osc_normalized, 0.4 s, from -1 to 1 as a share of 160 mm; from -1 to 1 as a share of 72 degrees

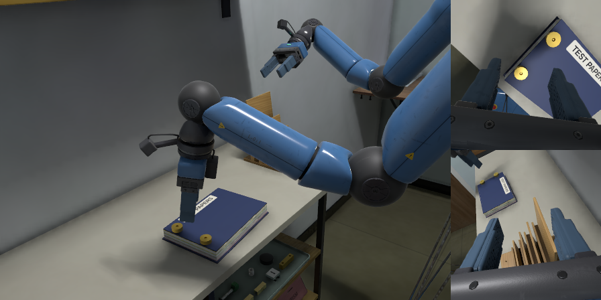R 585 -318 1075, 37 81 -45, 87 -48 -14, 60. L 604 242 926, 18 1 -98, 33 -94 5, 60. Base. Camera 271 812 1336, 36 -84 -41, -93 -38 -5

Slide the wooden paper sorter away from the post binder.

done
